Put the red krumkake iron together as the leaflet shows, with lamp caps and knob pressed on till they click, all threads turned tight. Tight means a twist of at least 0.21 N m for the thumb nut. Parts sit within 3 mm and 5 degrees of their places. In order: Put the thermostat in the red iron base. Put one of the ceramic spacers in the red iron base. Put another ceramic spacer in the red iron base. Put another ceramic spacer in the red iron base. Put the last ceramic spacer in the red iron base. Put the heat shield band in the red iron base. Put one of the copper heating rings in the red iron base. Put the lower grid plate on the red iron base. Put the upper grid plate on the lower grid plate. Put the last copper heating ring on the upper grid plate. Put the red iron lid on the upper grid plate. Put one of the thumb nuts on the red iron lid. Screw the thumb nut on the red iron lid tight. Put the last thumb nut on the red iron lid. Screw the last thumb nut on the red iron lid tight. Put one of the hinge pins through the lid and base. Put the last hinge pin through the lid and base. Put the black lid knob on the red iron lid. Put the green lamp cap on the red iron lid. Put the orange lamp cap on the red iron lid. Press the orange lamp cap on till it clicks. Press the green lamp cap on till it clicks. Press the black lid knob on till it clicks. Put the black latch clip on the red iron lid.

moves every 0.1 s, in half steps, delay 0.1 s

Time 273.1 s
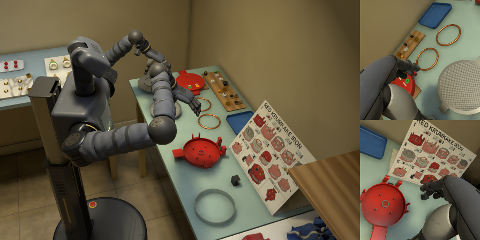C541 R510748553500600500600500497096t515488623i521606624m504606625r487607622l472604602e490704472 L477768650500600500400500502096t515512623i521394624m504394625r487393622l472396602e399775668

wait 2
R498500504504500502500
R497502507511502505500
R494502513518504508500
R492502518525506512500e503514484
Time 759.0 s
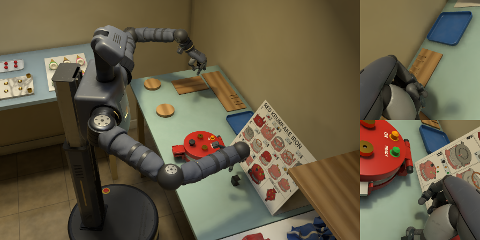C541 R566802525494600500527501596027t515518624i515576625m506543574r490540566l478539560e497750461 L531775663500600500402500521000t522456580i518452624m506457574r490460567l478462560e439746705

R500502478500468482500e492500492
R500502480500466482500
R502502478500466482500 L500500500
R502502478502466482500
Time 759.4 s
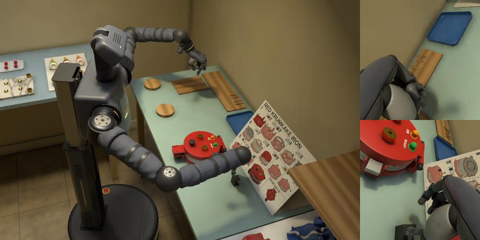C541 R566803520507600501503499600027t515518624i515576625m506543574r490540566l478539560e496751460 L531775662500600500402500521000t522456580i518452624m506457574r490460567l478462560e439746705

R500502478502468482500
R500502480500470482500
R500502484500476486500
R500500490500482490500
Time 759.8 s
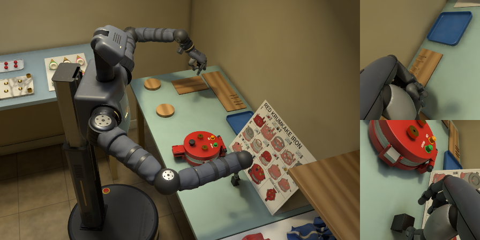C541 R567803515521598506476499597027t515518624i515576625m506543574r490540566l478539560e495753458 L531775662500600500402500521000t522456580i518452624m506457574r490460567l478462560e439746705

R500500494500488494500
hold
hold
R500500500
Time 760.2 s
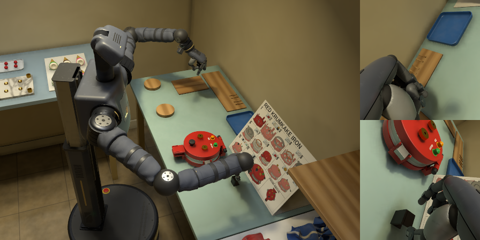C541 R567803514525597508470500595027t515518624i515576625m506543574r490540566l478539560e495754458 L531775663500600500402500521000t522456580i518452624m506457574r490460567l478462560e439746705

hold
R500510498500498500500
R500526498500490500500
R500538498500488500500
R500540498
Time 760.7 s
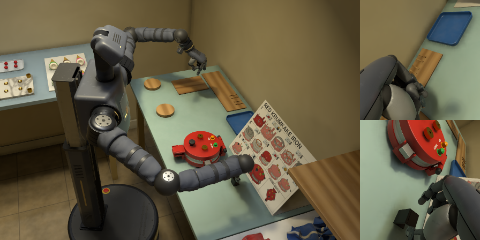C541 R567807514524597509465500594027t515518624i515576625m506543574r490540566l478539560e495755459 L531775662500600500402500521000t522456580i518452624m506457574r490460567l478462560e439746705

R500538498500498500500e500510504
R500534498
R500524500
hold
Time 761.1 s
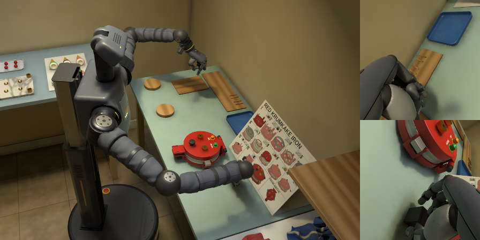C541 R567815514524597509464500593027t515518624i515576625m506543574r490540566l478539560e496758461 L531775662500600500402500521000t522456580i518452624m506457574r490460567l478462560e439746705

hold
Rt500504500i500497500
Rt500505500i500496500
Ri500496500
Rt500504500i500496500
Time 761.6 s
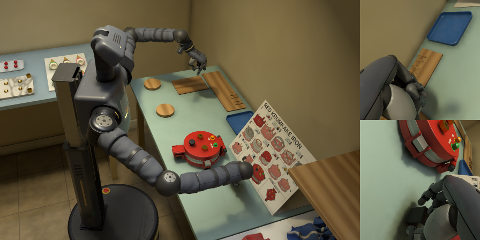C541 R567815514524597509464500593024t515520624i515574625m506543574r490540566l478539560e496759461 L531775662500600500402500521000t522456580i518452624m506457574r490460567l478462560e439746705

Rt500504500i500496500
hold
Rt500503500i500496500
Rt500503500
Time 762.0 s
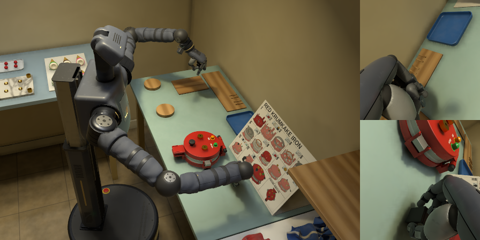C541 R567815514524597509464500593016t515525624i515569625m506543574r490540566l478539560e496759461 L531775662500600500402500521000t522456580i518452624m506457574r490460567l478462560e439746705

Rt500504500i500496500
Rt500502500i501498500
Rt500507498i501493498m500500498r500500498l500500498
Rt501512497i502488497m500500497r500500497l501500497
Rt501513496i502487496m500500497
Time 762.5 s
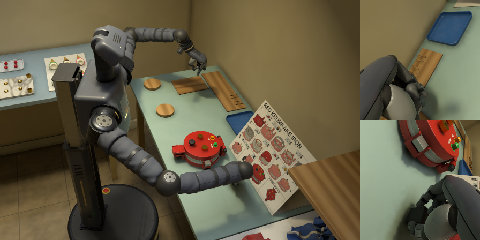C541 R567815514524597509464500593014t515527624i516568625m507543573r490540565l478539559e496759461 L531775662500600500402500521000t522456580i518452624m506457574r490460567l478462560e439746705

Rt501514497i502487497m500500497r500500497l501501497
Ri501487497m500500497r500500497
Rm500500497l500500498
Rm500500497r500500497l500500498
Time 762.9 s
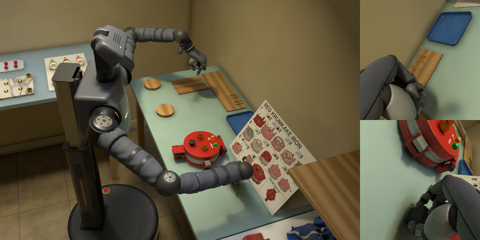C541 R567815514524597509464500593013t515528624i515567625m507544569r490540561l479540555e496759461 L531775662500600500402500521000t522456580i518452624m506457574r490460567l478462560e439746705

hold
R500494500t501513496m500500497r500501497l500501498
R500484500
R500474500m500500497r500501498l500501498
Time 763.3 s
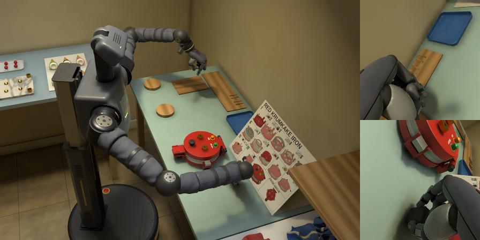C541 R568814514524597509464500593013t516528624i515568625m507544566r490541558l479541553e496758461 L531775662500600500402500521000t522456580i518452624m506457574r490460567l478462560e439746705

R498468500
R498460500
R500456500i502486496m500501499r499501499l500501499
R500462500
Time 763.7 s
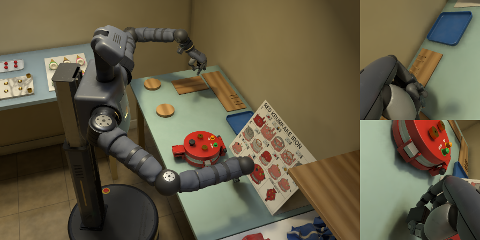C541 R567806514524597509464500593013t516528624i515568625m507544564r490541557l478541551e496755460 L531775662500600500402500521000t522456580i518452624m506457574r490460567l478462560e439746705

R500472500
R500484500m500501499r500502499
hold
hold
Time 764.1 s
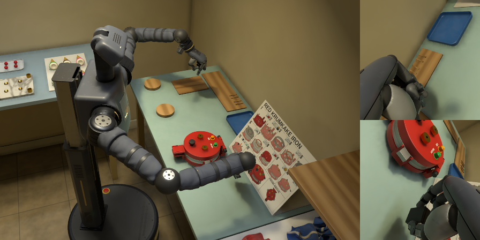C541 R567802514524597509464500593014t515527624i515567625m507545562r490543556l478542551e496753460 L531775662500600500402500521000t522456580i518452624m506457574r490460567l478462560e439746705

B499500500
B491500500
B477500500
R494496500500498498500 B462500500
B451500500
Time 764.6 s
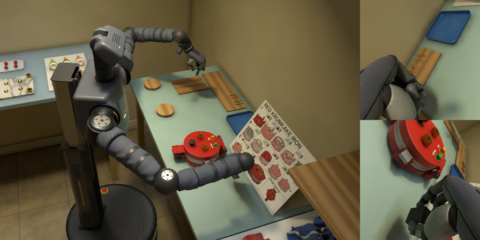C541 R562803514523597509464500593014t515527624i515567625m507545562r490543556l478542551e487753460 L527775663499600500402499521000t522456580i518452624m506457574r490460567l478462560e430746705

B446500500
B447500500
B456500500
B469500500
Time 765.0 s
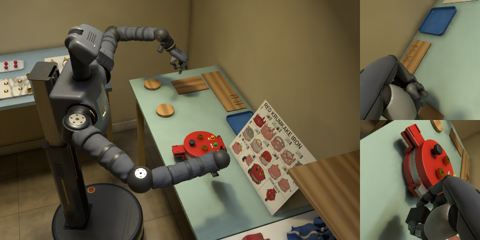C541 R538802515525596509463501593014t515527624i515567625m507545562r490543556l478542551e465753461 L502774664500600500402500521000t522456580i518452624m506457574r490460567l478462560e408746706

B485500500
hold
hold
hold
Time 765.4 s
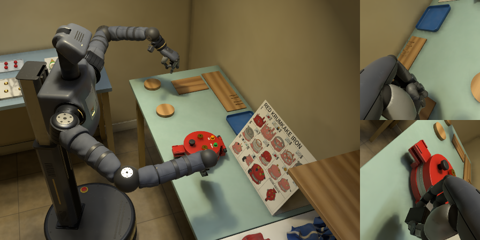C541 R532802515525596509463501593014t515527624i515567625m507545562r490543556l478542551e461753461 L496774664500600500402500521000t522456580i518452624m506457574r490460567l478462560e404746706

hold
hold
R484502506500504500500
R470510512500508500500
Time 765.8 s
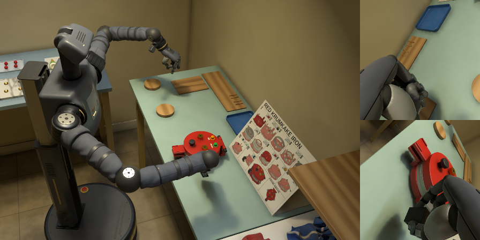C541 R533802515524597509463500593014t515527624i515567625m507545562r490543556l478542551e461753461 L497774664500600500402500521000t522456580i518452624m506457574r490460567l478462560e405746706

R454514517500510498500
R442514521502514498500
R438516523502514498500
R444514521502512498500
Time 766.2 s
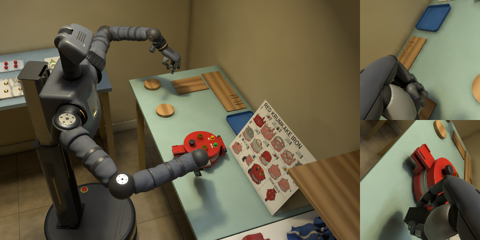C541 R522805519526596507472500596014t515527624i515567625m507545562r490543556l478542551e452756452 L497775664500600500402500521000t522456580i518452624m506457574r490460567l478462560e405746706

R458512515502510498500e474494476
R472508512500508500500e482494484
R486504506500504500500
hold
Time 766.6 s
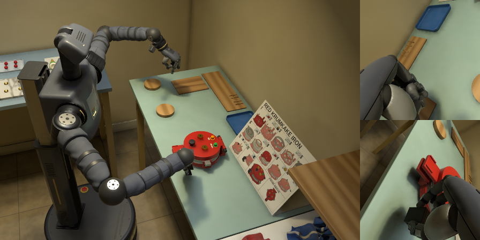C541 R514807522528596506478501598014t515527624i515567625m507545562r490543556l478542551e448755448 L497775664500600500402500521000t522456580i518452624m506457574r490460567l478462560e405746706

hold
hold
hold
R498478502
R492458508
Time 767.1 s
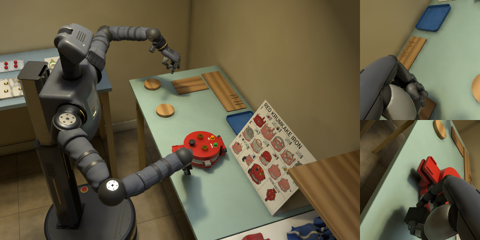C541 R514807522528596506478500598014t515527624i515567625m507545562r490543556l478542551e448755448 L497775664500600500402500521000t522456580i518452624m506457574r490460567l478462560e405746706

R472454530
R449462553500498500500
R437466569
R433470575e512478506
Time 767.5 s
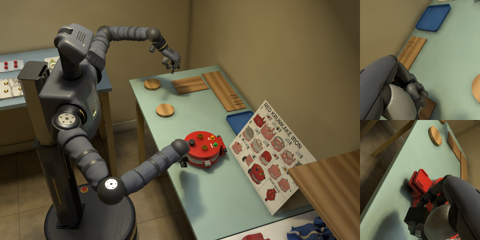C541 R507798530528596506478500597014t515527624i515567625m507545562r490543556l478542551e448752448 L497775664500600500402500521000t522456580i518452624m506457574r490460567l478462560e405746706

R431480575500498500500e516482510
R435496569
R455532547
R480564522
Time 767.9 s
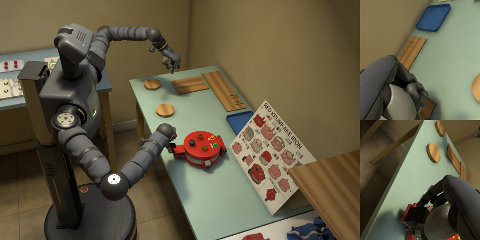C541 R494795544528596506477501597014t515527624i515567625m507545562r490543556l478542551e451749450 L497775664500600500402500521000t522456580i518452624m506457574r490460567l478462560e405746706

R494564506
R498546500
R500522498
R500506500
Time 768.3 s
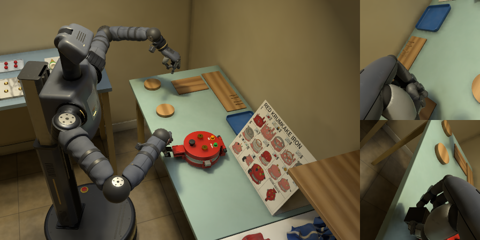C541 R491807547528596506477500597014t515527624i515567625m507545562r490543556l478542551e451755451 L497775664500600500402500521000t522456580i518452624m506457574r490460567l478462560e405746706

hold
hold
hold
hold
R500500500500500498500
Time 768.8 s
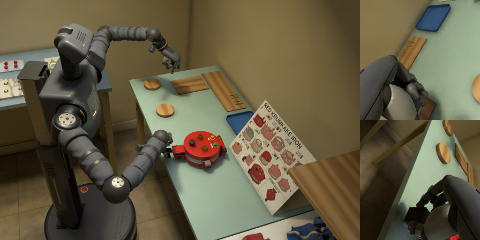C541 R491807547528596506477500597014t515527624i515567625m507545562r490543556l478542551e451755451 L497775664500600500402500521000t522456580i518452624m506457574r490460567l478462560e405746706

R500500500502500496500
R498500498502500496500
R498500498
R498500500500498496500
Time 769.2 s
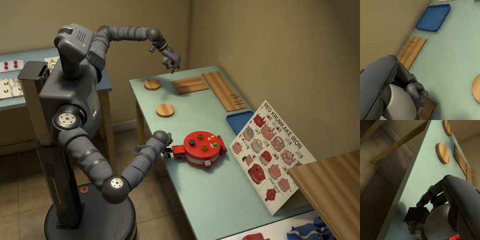C541 R491807547530595507477500597014t515527624i515567625m507545562r490543556l478542551e450756450 L497775664500600500402500521000t522456580i518452624m506457574r490460567l478462560e405746706

R500500500502498496500
R500500500502500496500
R500500500502500496500
hold
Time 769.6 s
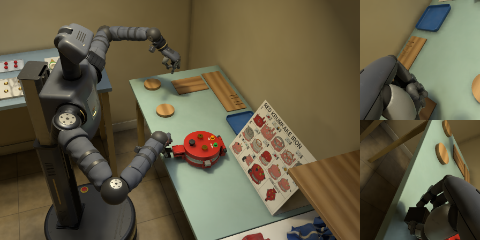C541 R491807547533594508476500597014t515527624i515567625m507545562r490543556l478542551e450756450 L497775664500600500402500521000t522456580i518452624m506457574r490460567l478462560e405746706

R498500498500500496500
R498500498500500496500
R498500500502500496500
hold
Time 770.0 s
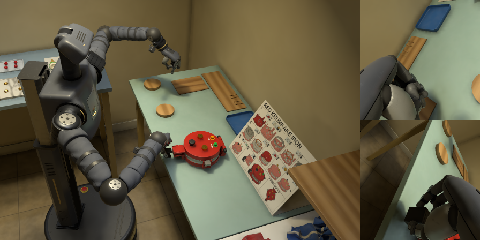C541 R491807547535593509476500597014t515527624i515567625m507545562r490543556l478542551e449756449 L497775664500600500402500521000t522456580i518452624m506457574r490460567l478462560e405746706

R500500500502500496500
hold
R498500500500498496500
R498500500500498496500
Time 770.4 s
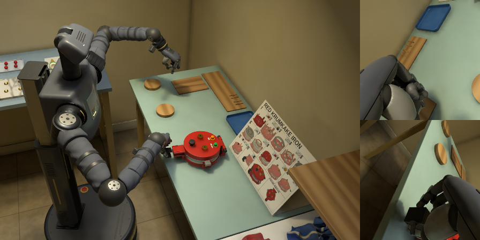C541 R491807547537592510476499597014t515527624i515567625m507545562r490543556l478542551e448756448 L497775664500600500402500521000t522456580i518452624m506457574r490460567l478462560e405746706

R498500498502500496500
hold
R500500500502500496500
R500500500
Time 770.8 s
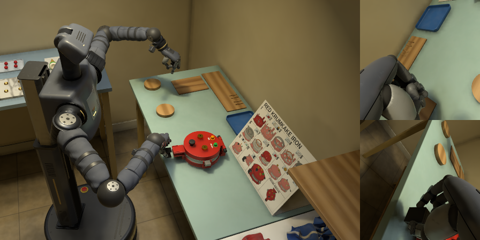C541 R491807547540591511475499597014t515527624i515567625m507545562r490543556l478542551e447757448 L497775664500600500402500521000t522456580i518452624m506457574r490460567l478462560e405746706

R500500500500500496500
R500500500500500496500
R498500500502498496500
hold
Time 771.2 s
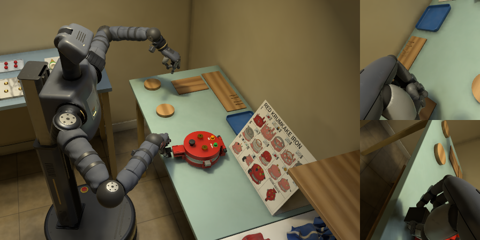C541 R491808547543590512475499597014t515527624i515567625m507545562r490543556l478542551e446757447 L497775664500600500402500521000t522456580i518452624m506457574r490460567l478462560e405746706

R498500498500500498500
R500500500500500498500
R500500500
hold
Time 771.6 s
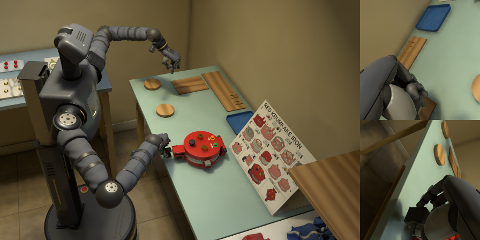C541 R491807547544589512474499597014t515527624i515567625m507545562r490543556l478542551e446757447 L497775664500600500402500521000t522456580i518452624m506457574r490460567l478462560e405746706

hold
R502500500
R506500502
R508498502
R508498502
R506500502500502500500
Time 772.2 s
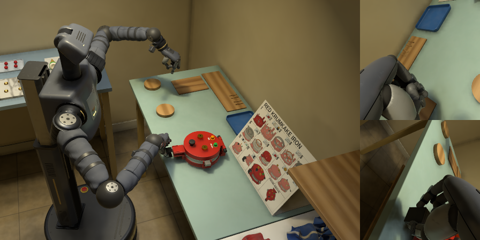C541 R492807547544589512474499597014t515527624i515567625m507545562r490543556l478542551e446757447 L497775664500600500402500521000t522456580i518452624m506457574r490460567l478462560e405746706

R506500502e504494500
R508500502
R510498502
R510500502
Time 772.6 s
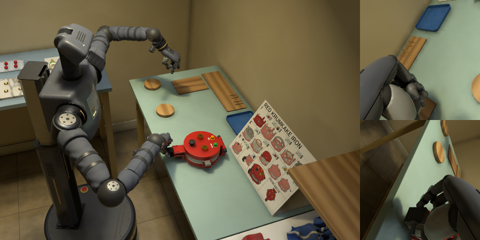C541 R494807548544589512475499597014t516527624i515567625m507545562r490543556l478542551e448757448 L497775664500600500402500521000t522456580i518452624m506457574r490460567l478462560e405746706

R512498502
R514498502
R516498502t498512497
R500500500500500500500
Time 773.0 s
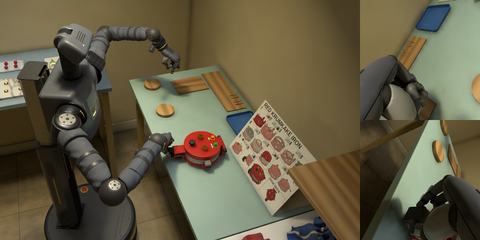C541 R495808548543589512475499597013t519528624i515568625m507545562r490543556l478542551e449757449 L497774664500600500402500521000t522456580i518452624m506457574r490460567l478462560e405746706

R496500498t495511497
hold
hold
hold
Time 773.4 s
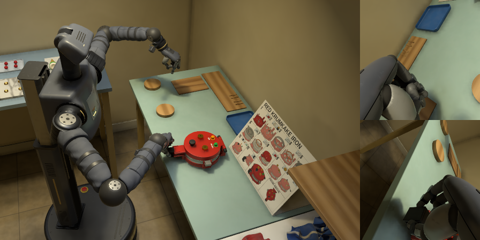C541 R495808548543589512475499597014t517528624i515568625m507545562r490543556l478542551e449757449 L497775664500600500402500521000t522456580i518452624m506457574r490460567l478462560e405746706

hold
R492498496502500498500
R484496494
R478496494500498498500
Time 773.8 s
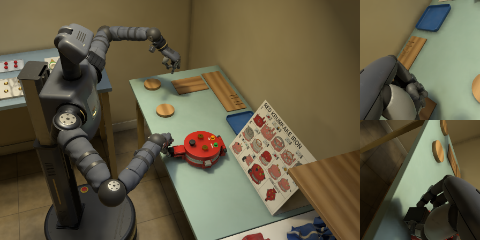C541 R494807547544589512475499597014t515527624i515567625m507545562r490543556l478542551e447757448 L497775664500600500402500521000t522456580i518452624m506457574r490460567l478462560e405746706

R478496496
R486498496500498500500
hold
hold
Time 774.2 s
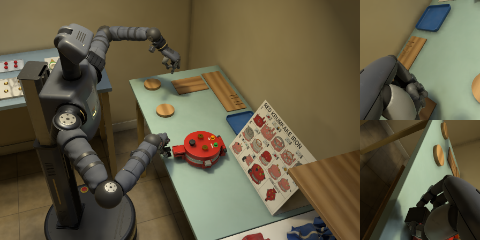C541 R491807547544589513474499597014t514527624i515567625m507545562r490543556l478542551e445756446 L497775664500600500402500521000t522456580i518452624m506457574r490460567l478462560e405746706

R500500500
hold
R500500502500502502500t502512497
R502500502
R504500502500504502500
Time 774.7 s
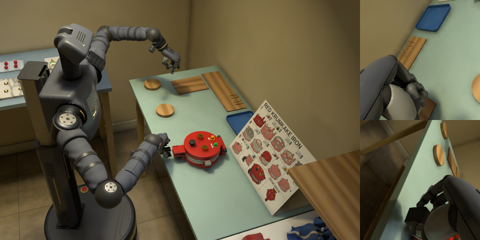C541 R491807547544589513475499597014t514527624i515567625m507545562r490543556l478542551e446757446 L497775664500600500402500521000t522456580i518452624m506457574r490460567l478462560e405746706

R504502502
R504502502500502502500
R504500502500502502500
R506500502
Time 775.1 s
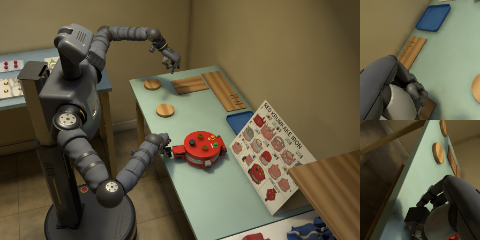C541 R492807547543590512477498597014t515527624i515567625m507545562r490543556l478542551e446757447 L497775664500600500402500521000t522456580i518452624m506457574r490460567l478462560e405746706

R508500502
R508500502
R508500500
R508500500
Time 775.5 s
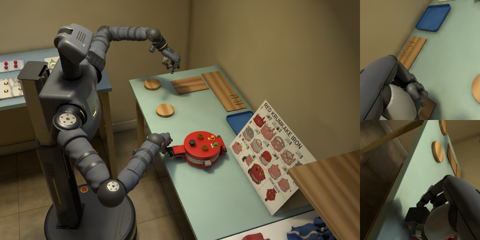C541 R493807548543590512477498597014t515527624i515567625m507545562r490543556l478542551e447757448 L497775664500600500402500521000t522456580i518452624m506457574r490460567l478462560e405746706

R508498502
R510498504
R510500502
R510500502
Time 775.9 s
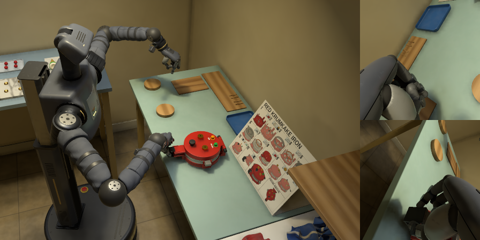C541 R495807548543590512477498597014t515527624i515567625m507545562r490543556l478542551e448757449 L497775664500600500402500521000t522456580i518452624m506457574r490460567l478462560e405746706

R510500502
hold
hold
hold
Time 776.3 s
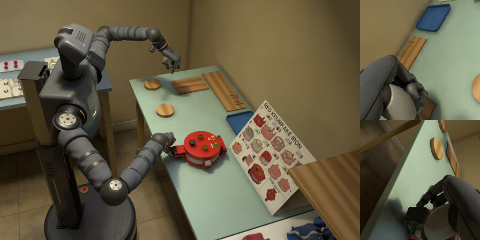C541 R497807548543590512477498597014t515527624i515567625m507545562r490543556l478542551e449757449 L497775664500600500402500521000t522456580i518452624m506457574r490460567l478462560e405746706

R500500500t501506499i501493499
Rt499500500i500499500
Rt500499500i500502500
Rt500497500i500503500
Rt500497500i500504500
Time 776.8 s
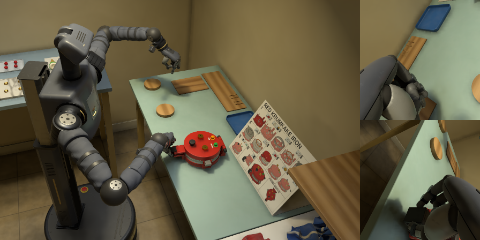C541 R497807548543590512477498597017t515526624i515569625m507545562r490543556l478542551e449757450 L497775664500600500402500521000t522456580i518452624m506457574r490460567l478462560e405746706

Rt500494500i500505500m500499503r500499502l500499501
Rm500499506r500496504l501497503
Rt500496500i500503500r500499505l500498504
Rm500500506r500499503l501498506
